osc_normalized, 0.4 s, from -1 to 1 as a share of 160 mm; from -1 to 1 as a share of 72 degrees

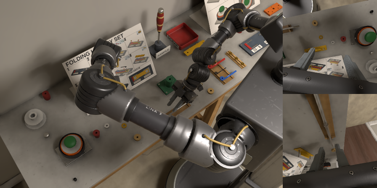R 375 -7 81, 15 62 -77, -97 24 1, 28. L 552 223 256, -8 7 -99, 62 78 0, 75. Camera 56 629 1359, 32 -40 -86, -78 -63 0

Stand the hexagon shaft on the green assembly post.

[-0.003, 0.020, -0.081, 0.000, 0.003, -0.005, 0.49, -0.036, 0.253, -0.108, 0.059, 0.043, -0.368, -0.09]
